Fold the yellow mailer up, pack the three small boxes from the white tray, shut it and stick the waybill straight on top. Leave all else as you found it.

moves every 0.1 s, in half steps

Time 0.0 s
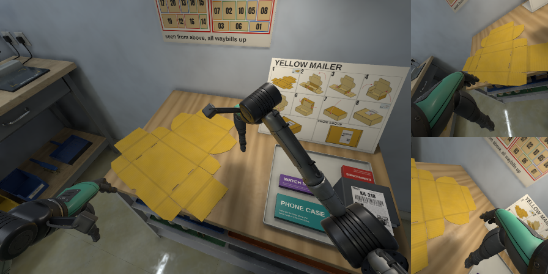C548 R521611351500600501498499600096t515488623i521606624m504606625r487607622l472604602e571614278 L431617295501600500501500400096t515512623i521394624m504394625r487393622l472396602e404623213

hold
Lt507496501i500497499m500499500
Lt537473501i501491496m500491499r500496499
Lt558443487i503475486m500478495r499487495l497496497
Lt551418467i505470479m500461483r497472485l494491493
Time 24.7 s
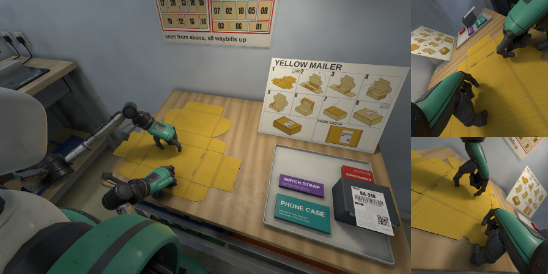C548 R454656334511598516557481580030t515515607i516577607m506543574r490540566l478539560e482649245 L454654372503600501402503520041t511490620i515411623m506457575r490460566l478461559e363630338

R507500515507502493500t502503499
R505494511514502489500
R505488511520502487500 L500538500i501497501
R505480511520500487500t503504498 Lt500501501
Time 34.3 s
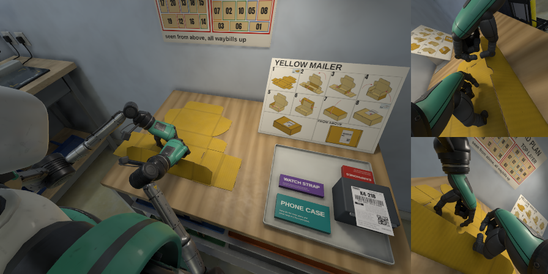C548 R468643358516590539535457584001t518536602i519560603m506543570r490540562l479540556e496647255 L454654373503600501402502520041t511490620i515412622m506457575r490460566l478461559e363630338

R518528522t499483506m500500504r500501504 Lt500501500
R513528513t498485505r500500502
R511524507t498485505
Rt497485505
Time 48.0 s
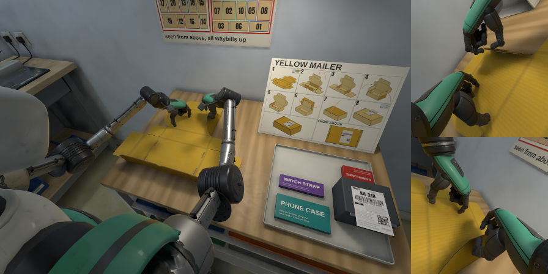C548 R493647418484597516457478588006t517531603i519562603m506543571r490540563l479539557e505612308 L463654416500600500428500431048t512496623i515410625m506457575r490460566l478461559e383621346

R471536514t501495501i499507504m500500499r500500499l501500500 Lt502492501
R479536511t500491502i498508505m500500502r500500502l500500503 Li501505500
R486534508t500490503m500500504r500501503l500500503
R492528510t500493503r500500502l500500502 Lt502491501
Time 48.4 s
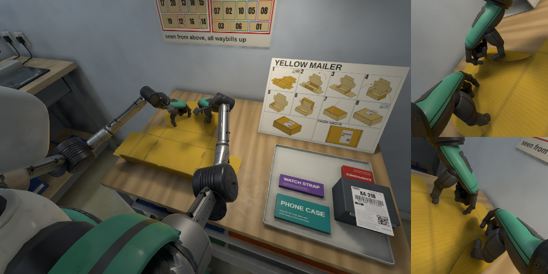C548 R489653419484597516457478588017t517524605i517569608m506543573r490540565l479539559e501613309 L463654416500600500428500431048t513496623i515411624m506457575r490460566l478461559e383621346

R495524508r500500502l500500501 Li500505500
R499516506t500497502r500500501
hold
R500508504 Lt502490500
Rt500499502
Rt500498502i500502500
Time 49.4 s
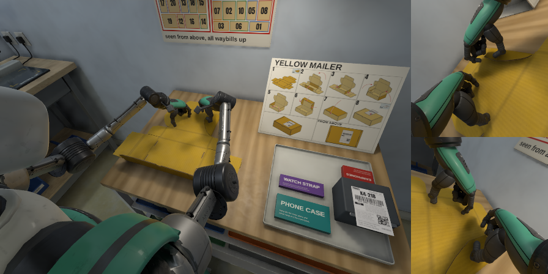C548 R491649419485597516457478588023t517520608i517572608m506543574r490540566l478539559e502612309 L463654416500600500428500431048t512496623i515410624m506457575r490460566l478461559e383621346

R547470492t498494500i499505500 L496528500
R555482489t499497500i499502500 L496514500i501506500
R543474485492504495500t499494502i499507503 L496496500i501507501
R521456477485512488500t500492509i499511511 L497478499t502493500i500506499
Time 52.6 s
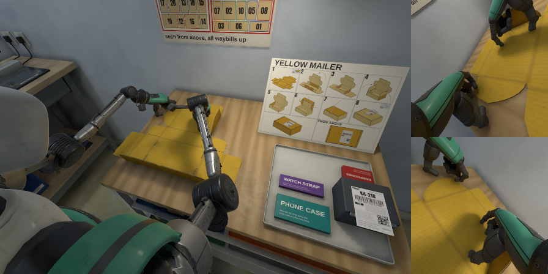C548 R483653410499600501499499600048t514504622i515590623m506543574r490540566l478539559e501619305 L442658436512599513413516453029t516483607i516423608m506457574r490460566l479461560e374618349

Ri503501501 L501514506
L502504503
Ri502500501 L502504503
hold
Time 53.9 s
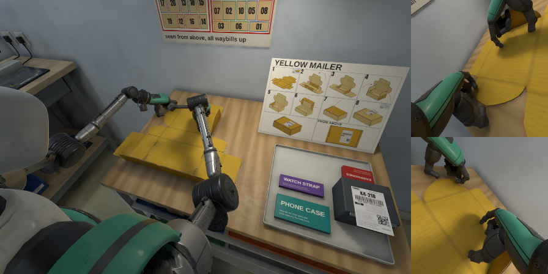C548 R483653411499600501499499600047t514504623i515589624m506543574r490540566l478539559e501619305 L443658436512599512413516453029t516484607i516423608m506457574r490460566l479461560e375618349

L510508501
L511508503
Rt498502501 L513508502
L514508500
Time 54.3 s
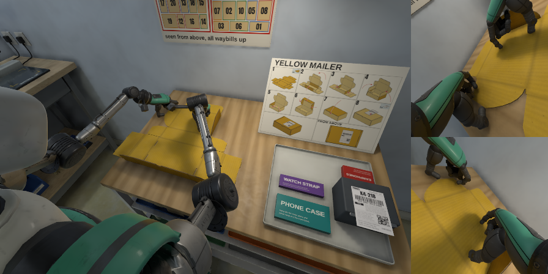C548 R483653410499600501499499600047t513504623i515590624m506543574r490540566l478539559e501619305 L444658435511599513413516453030t514485607i516423608m506457574r490460566l479461560e375618349

L501506506
Lt504498499
hold
hold
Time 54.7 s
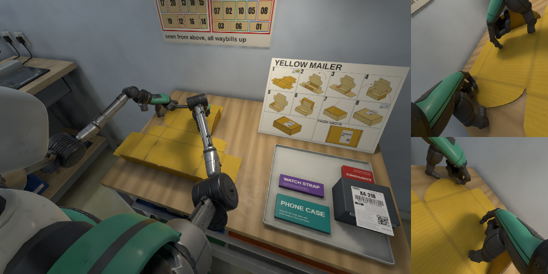C548 R483653411499600500499500600047t513504624i515589624m506543574r490540566l478539559e501619305 L444658436511599512413516453030t516484607i516423608m506457574r490460566l479461560e375618349

Ri502500501
hold
L507508503
L510508501498502501500
L512508500499502498500
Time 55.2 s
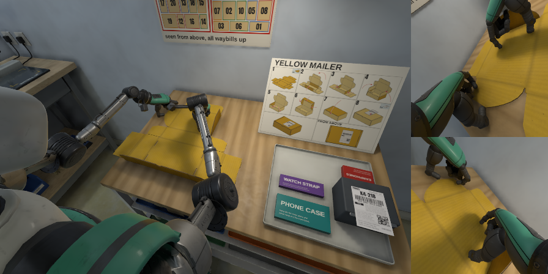C548 R483653411499600501499499600047t513504624i515589624m506543574r490540566l478539559e501619305 L444658435511599512413515454030t515484607i516423608m506457574r490460566l479461560e375617350

Rt499503500 L512504500501500494500t502499499
L512500500504500491500t503498499
L510496501507500484500
L510490501511500479500t504498499
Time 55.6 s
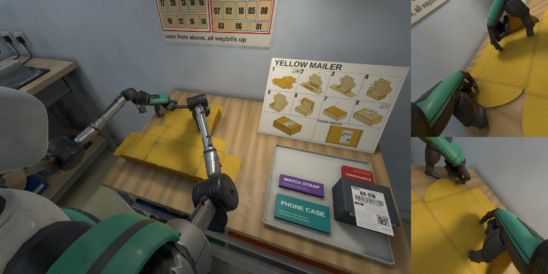C548 R483653411499600501499499600047t513504624i515589624m506543574r490540566l478539559e501619305 L444657435519597516414524455030t514484607i516423608m506457574r490460566l479461560e374620348

Ri502501500 L510484501512500478500t505498499
L512478500511498479500
L515476498507498481500
L520476497506500487500
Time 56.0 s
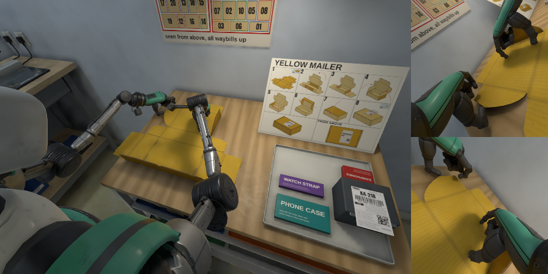C548 R483653411499600501499499600047t513504623i515589624m506543574r490540566l478539559e501619305 L445652435531592523418538457030t514484607i516423608m506457574r490460566l479461560e370624344

L524474497501500494500t506497498
Rt499504500 L530474495497500502500
L539478495491500512500
L547486492488500519500
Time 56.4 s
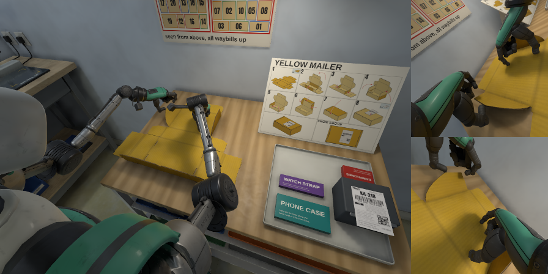C548 R483653410500600501499499600047t513505623i515590624m506543574r490540566l478539559e501619305 L449645433527594520416533456027t517481606i516423608m506457574r490460566l479461560e371622346

R506540499 L551492492487498520500t505500500
Ri501499500 L548504494487500517500t501500501i500501500
Ri501498500 L538512497486508508500t499498500i500504499m500500499r500500499l500500499
L530520503486514500500t498495500i501506498m500500497r500500497l501500497
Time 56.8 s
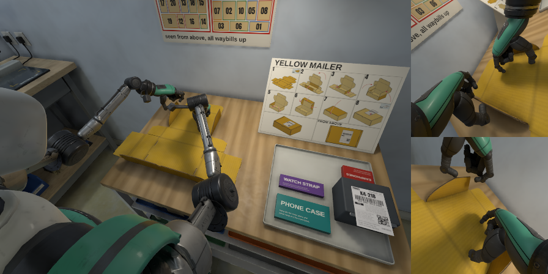C548 R483653410499600500499500600047t514505623i515591624m506543574r490540566l478539559e501619305 L457643431519598511412522457024t518480605i516425607m506456574r490460565l479461559e379616350

L528524506484518493500t497502501i500501500m501500500r500500501l501500500
L530524503485516495500t498502502i500500501m500500501r500500501l500500501
Ri501497501 L537512496t500499500i500502500m500500501r500500501l500500501
L541512486t501490498i501509497m500500497r500500498l500500498
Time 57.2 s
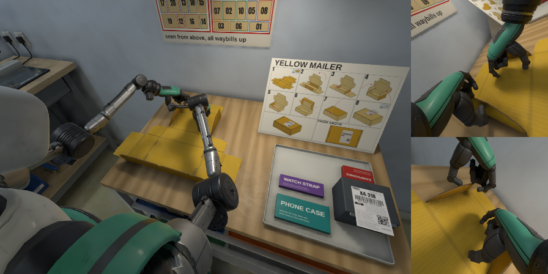C548 R483653411499600500499500600048t514504623i515590624m506543574r490540566l478539559e501619305 L463646429522598501409521463023t515480607i517428607m506456574r490460565l479461559e386610353

L543518485t502482495i503516494r500500497
R505540497 L539524487t502489497i501509497m500500497r500500497l501500497
Ri500498501 L534532491t502491498i501507499m500500497r500500497
L526536493500500500500t500509502i498491505m500500502r500500502l500500502
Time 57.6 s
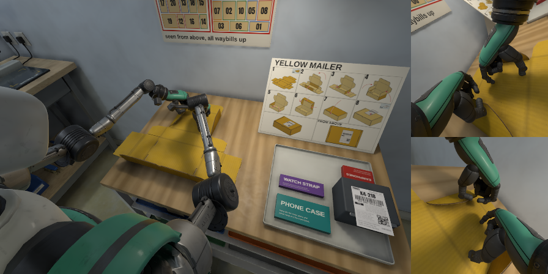C548 R483653411499600501498499600047t513504623i515589624m506543574r490540566l478539559e501619305 L470650426522598502409521463003t517466603i519440603m507456569r490460562l479461556e390612351

Rt499505501 L520534497t500512503m500500502r500499503l500500502
L514532500t500514504m500499503
Ri501498500 L509526504t501510503m500500503r500500502l500500502
Rt499506500 L507522503
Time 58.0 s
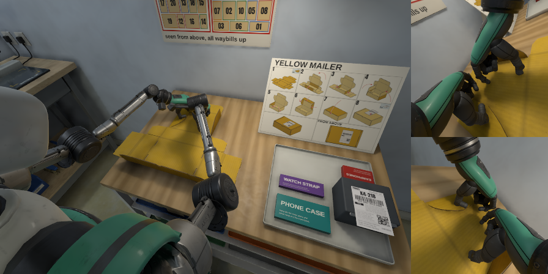C548 R483653411499600501498499600048t513503624i515589624m506543574r490540566l478539559e501619305 L473655425522598502409521463021t517480607i517431608m507456574r491460566l479461559e392612350

Lt500503501
Rt499507500 Lt500500501
Lt500499500
hold
Rt500507501 L499502506t501501501i500498500
Rt500508501 L493484511t501501502
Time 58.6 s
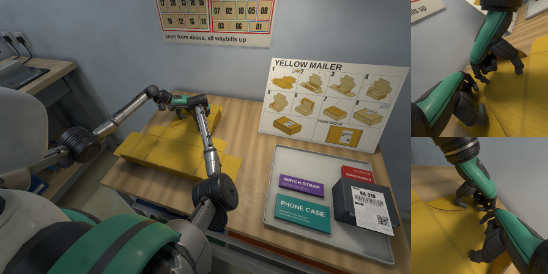C548 R483653411499600501498499600047t513504623i515590624m506543574r490540566l478539559e501619305 L472655425522598502409521463021t517479606i517430608m507457574r491460566l479461560e392612350

L483468518t500504502i499495500
L473460521
R505534497 L463466523t499504500i500496500
R505516497t500509500 L453476527t498503500i500498500
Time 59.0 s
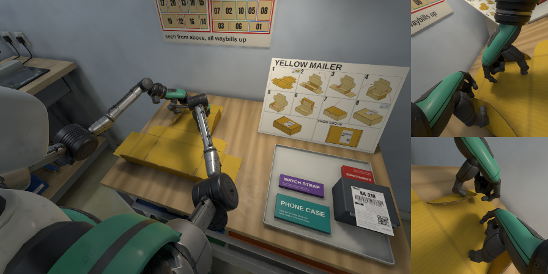C548 R483653411499600500498500600047t513504624i515590624m506543574r490540566l478539559e501619305 L467647428522597502409521463027t517483608i516425608m507457574r491460566l479461560e389611352

R505494497t500509500 L454488524503504501500t500495499i501505500
R504470500i501496501 L467494516512514504500t500493499i500505500
R500452493500494500500t501500500 L480496503521524511500t501492499i500505500
R490456473502480499500t501493500i499501500e530490491 L486494497525528513500t500499499i500504499m500500499l500500499
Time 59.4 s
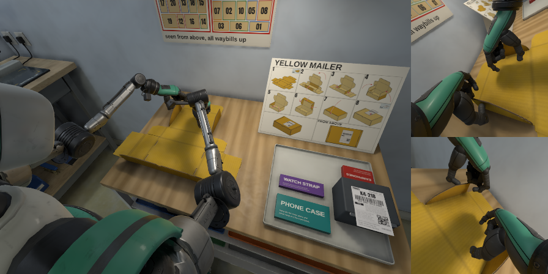C548 R484648410500600499497501600038t514512624i516587625m506543574r490540566l478539559e502618305 L460645432519598508406521473020t516478607i517429608m507457574r491460566l479461560e385610353

R482474448500468500500e546502471 L488498496524528511500t500503500i500501500m499500500l501500500
R476486423500464500500t501494499e548520456 L492500498524526511500t500499500l501500500
R470490406498464501500e543530445 L492502498524526511500l500500501
R468492402498462501500 L493502497526526512500t501495498i501505498m500500499r500500499l500500499
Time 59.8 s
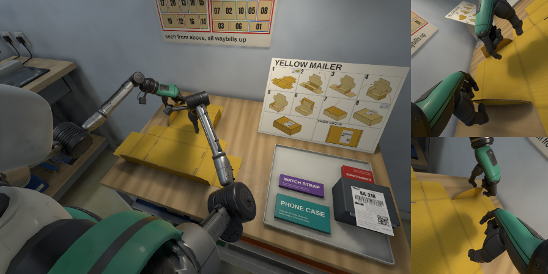C548 R479643396500600500474500596046t515505623i515589624m506543574r490540566l478539559e511621296 L457645432514597522401515496019t516477607i517430608m506457574r491460566l479461560e383610353

R471494408498462501500t500499500 L493500497525526510500t501499500i500500499m501500500r499500500l499500500
R478500415498464501500 L495502496524526511500i500499500
R482504422498466501500 L496502498524528511500m500500501
R484506425497468502500 L498504497525528513500l501500500
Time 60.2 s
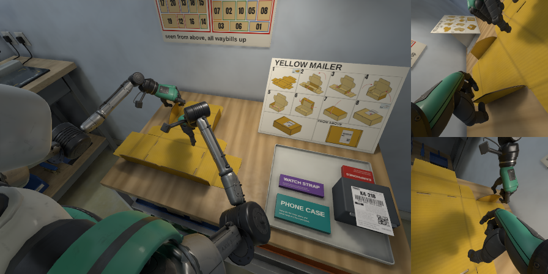C548 R473643378500600501450499587047t515504623i515589624m506543574r490540566l478539559e518626286 L456645432513592537402506517018t517476607i517431607m506457574r490460566l478461560e381610353

R486508429497468502500 L499504498521522511500t500496500i500504501l501500500
R488510435498466501500 L499504498512512504500t500495499
R489512445498466501500 L499508498i500505500
R492514460498466501500 L500512500t500497500i501506500
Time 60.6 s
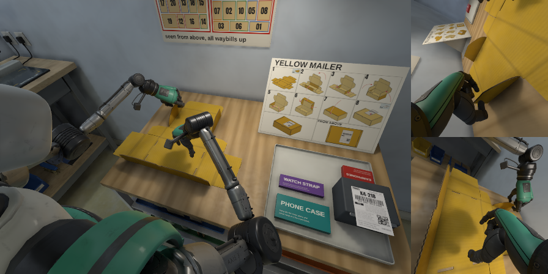C548 R471645364500600500431500573047t515504623i515589624m506543574r490540566l478539559e522627278 L456645432513588545404500528012t517472606i517434608m506457574r490460566l479461560e380611353

R497522476498472501500 L500512500
R498544489 L500508500t500498500
R500554496500496500500 Lt500498500
R499546498 Lt500497500
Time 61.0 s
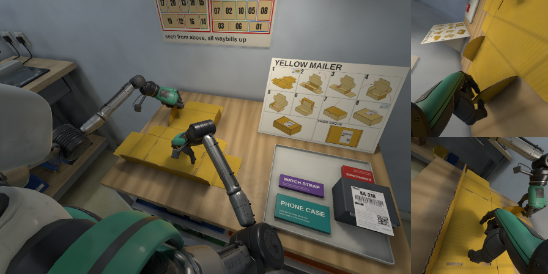C548 R470652361500600500423500563047t515504623i515589624m506543574r490540566l478539559e522629275 L456647432513588545404500528007t517469606i518439608m506457574r490460566l479461560e381612353

R500530500 Lt500501500i500502499
R502530499497500499500i500502500 Lt501497498i501505497m500500498r500500499l500500499
R502532499 Lt500499500i500501500m500499500r501500500l501500500
Lt500496499i500503499m500500499r500500499l500500499
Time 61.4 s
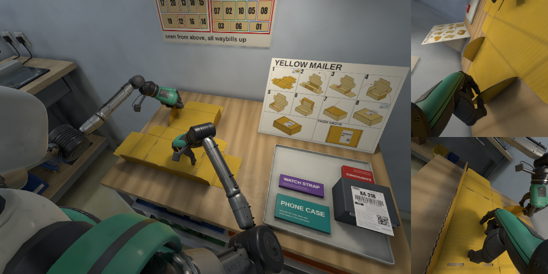C548 R470653361500600501423499563047t515504623i515588624m506543574r490540566l478539559e522629274 L456647431513588545404500528003t518467606i519442607m506457573r490460566l479461559e381612352

Lt499500501i499498501m500500501r500500501l500500501
Rt498501500i500503500
Lt500501501
hold
Ri501503500
Rt498501500 L501504506
L501504509
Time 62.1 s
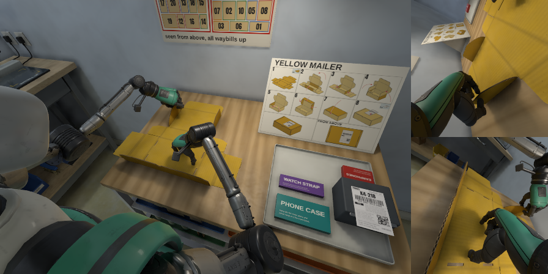C548 R470653361500600501423500563047t515504623i515588624m506543574r490540566l478539559e522629275 L456647431513588545404500528004t517467607i518440608m506457574r490460566l478461560e381612353

Ri501504500
Rt497501500
hold
Ri501504501
R502530499
R502526499
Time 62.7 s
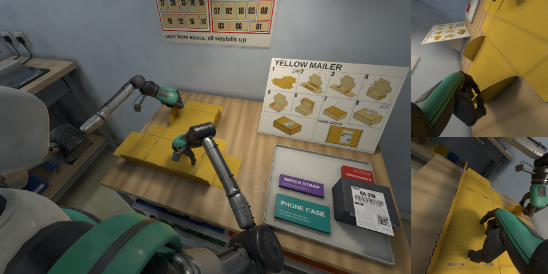C548 R470653361500600501423499564046t515504623i515589624m506543574r490540566l478539559e522629274 L456647432513588545404500528004t517467607i518440608m506457574r490460566l478461560e381611353

R502524499
hold
R500522500
hold
Ri501505500
hold
Rt498500500i500505500 Lt500499499
Lt500495499i500505500
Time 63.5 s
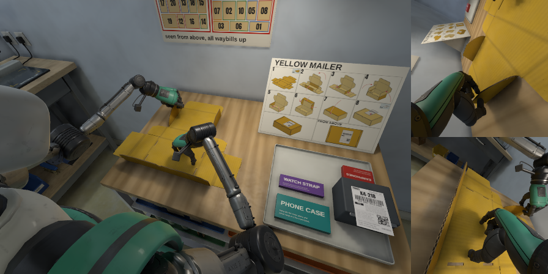C548 R470653361499600501423499564046t515505623i515589624m506543574r490540566l478539559e522629274 L456647432513588545404500528004t517467607i518440608m506457574r490460566l478461560e381611353

Lt500495500
Rt498499500
Ri500506499 Li501505500
Lt500499500i501505500
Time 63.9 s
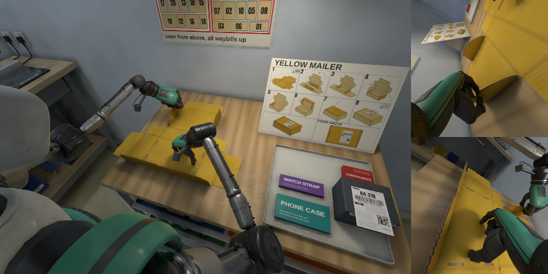C548 R470653361499600501423499564046t515504623i515588624m506543574r490540566l478539559e522629274 L456647432513588545404500528000t517462607i519445608m506457574r490460566l478461560e381611353

Lt500498500
Lt500499498i500502498r500500499l501500499
Ri500502500 Lt501492494i501507494m500500497r500500497l501500497
Ri501501500 Lt502487491i502512491
Lt502487491i503513491m500500497r500500497l501500497
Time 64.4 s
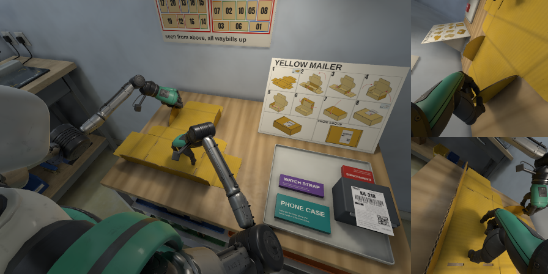C548 R470653361500600500423500563049t515504623i515592624m506543574r490540566l478539559e522629275 L456647432513588545404500528000t517462606i519447607m506457572r490460564l479461558e381611353

Rt498500501i500500501 L497488495503500501500t502486492i503514491m500500497r500500497l501500497
Ri500499501 L493466485504500500500m500500497r500500497
Ri500499501 L486444473511498498500m500500497r500500497l500500498
Ri500499500 L483430461518498496500m500500497r500500497l500500498
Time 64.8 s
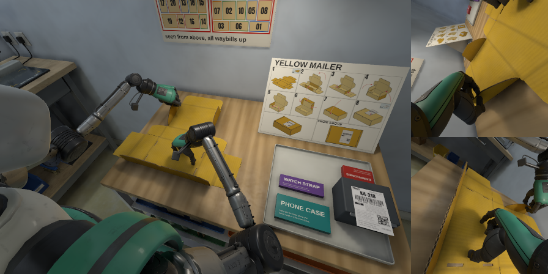C548 R470653361500600500423500563048t515504624i515591624m506543574r490540566l478539559e522629275 L455640429514586549404500528000t518461606i519447608m506457568r490460561l479461555e376614352

Ri500498500 L479426447523500495500
L476428435525500494500m500500497r500499498l500499498e421526476
L471434424526500493500e417524469
Ri500498500 L468446414526500493500e419526461
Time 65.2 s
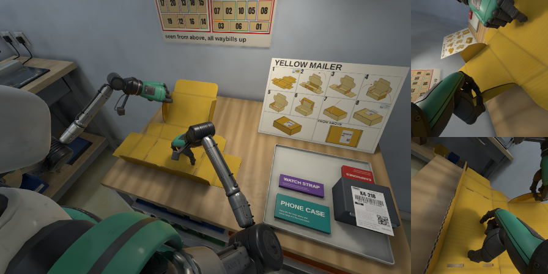C548 R469653361500600500423500563049t514503624i515591624m506543574r490540566l478539559e522629275 L449625416518575564404500528000t518461606i519447608m506457565r490460558l479460552e360620347

Ri500497500 L466460411525500494500m500499498r500499499l500499499e424526453
L467476412523500495500
Rt499501500 L470490417520500495500
Ri499496501 L471502424518500496500m500499499r499499499l500499499
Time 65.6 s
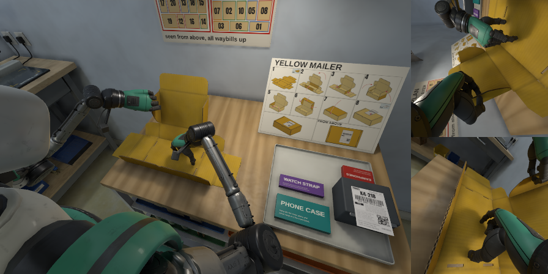C548 R469653361500600500422500563049t514503624i516591624m506543574r490540566l478539559e521629275 L442617398522561576404500528000t518461606i519447608m506456563r490459557l478459552e345625336

L489506467
Ri499495501 L513504532492498503500
Rt499502500 L532510586480498505500r500498499
L539522608472500508500
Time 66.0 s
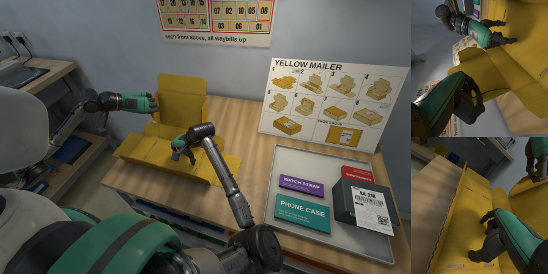C548 R469653361500600500422500563049t514503624i515591624m506543574r490540566l478539559e521629275 L443618400522562575404500527000t517461606i519447608m506455563r490458556l478458551e346624338

Ri499495500 L540536609470500509500
Ri499494500 L538550603468500508500t503487492
L528544575475500506500t501494497i501507496
L516522537t501500500i500501500
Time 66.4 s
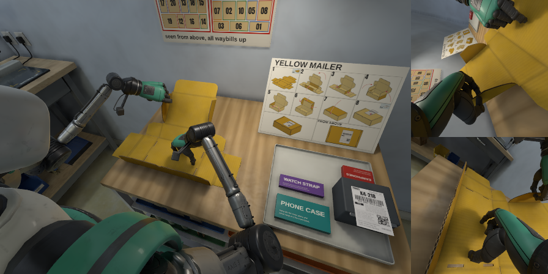C548 R469653361500600500422500563049t514503624i515590624m506543574r490540566l478539559e521629275 L450627419517578560404500528000t516461606i519447608m506455563r490457556l478458551e362618348

Rt499503500 Lt500501500i500499500
Ri500494500 L502500503t500502500i500498500
Lt500502500i500497500
Rt500504500 Lt500503500i500496500
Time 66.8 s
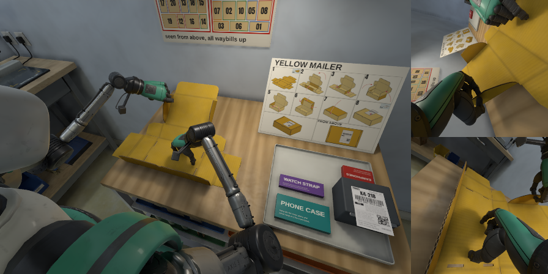C548 R469653361500600500422500563048t514503623i515590624m506543574r490540566l478539559e521629275 L451627420517578560404500527000t516463606i519445608m506455563r490457556l478458551e363618349

Ri500494500 Lt500508500i499490500m500501505r500502504l500501501
Lt500509500i498490499m500501506r500501504l501502505
Ri500493500 Lt501507500m500500506r500502507l500502504
Ri500494501 Lm500500506r500500504l501501506
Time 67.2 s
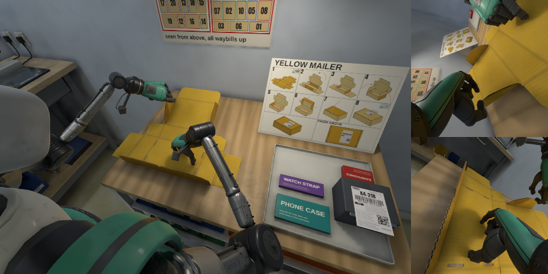C548 R469653361500600500422500563048t514504623i515589623m506543574r490540566l478539559e522629275 L451627420517578560404500527012t517472606i517435607m506456568r490458560l478460554e363618349

Rt499504501 Li500499500m500500505r500500503
Rt499505500i500494501 Lm500501504r500500502l501501504
Lr500500502l500500502
Rt500506500 Lm500500501l500500501
Lm500500501r500501501
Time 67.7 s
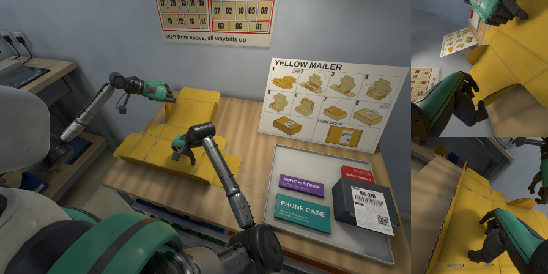C548 R469653361500600500422500563047t514504623i515589624m506543574r490540566l478539559e522629275 L451627420517578560404500527013t518473606i517434607m506456574r490459565l479461559e363618349

Lr500501501
Rt500506501 Lt500501500i500499500
R504506500t500507501 L499482494494500501500t499506501i499494500
R504480500i501494501 L492452479484500505500r500500501
R503460501t500506500 L487446480478496502500t499505500i499495500
